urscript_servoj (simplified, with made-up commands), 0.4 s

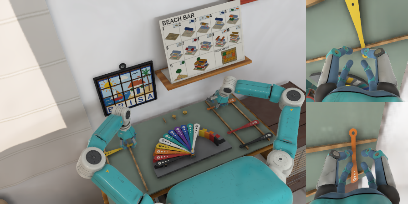R joints 110 75 -84 97 -90 73 -88, 604 -310 48, 43 0 -90, 64 -70 31, 32, tips 0 -23 124, 23 0 123, 0 23 123, -23 0 123. L joints 128 64 -104 89 -59 84 73, 533 249 57, -1 -1 -100, 87 49 -1, 32, tips 0 23 123, 23 0 123, 0 -23 123, -23 0 123. Torso joints 192. Base. Camera -361 352 1061, 73 -21 -64, -36 -93 -11
right: servoj([1.9225, 1.3140, -1.4702, 1.6960, -1.5727, 1.2747, -1.5298])
right: rq_move(190)
right: set_thumb([0.000, -0.023, 0.124])
right: set_index([0.023, 0.000, 0.123])
right: set_middle([0.000, 0.023, 0.123])
right: set_ring([-0.023, 0.000, 0.123])
left: servoj([2.2349, 1.1190, -1.8199, 1.5462, -1.0384, 1.4732, 1.2723])
left: rq_move(190)
left: set_thumb([0.000, 0.023, 0.123])
left: set_index([0.023, 0.000, 0.123])
left: set_middle([0.000, -0.023, 0.123])
left: set_ring([-0.023, 0.000, 0.123])
set_torso([0.192])
set_base([0.000, 0.000, 0.0000])

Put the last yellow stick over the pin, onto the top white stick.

right: servoj([1.9237, 1.3143, -1.4700, 1.6964, -1.5727, 1.2759, -1.5293])
right: rq_move(189)
right: set_thumb([0.000, -0.023, 0.123])
right: set_index([0.023, 0.000, 0.122])
left: servoj([2.2154, 1.1487, -1.8774, 1.4627, -1.0532, 1.4670, 1.4152])
left: set_middle([0.000, -0.024, 0.124])
set_base([0.000, 0.000, 0.0001])
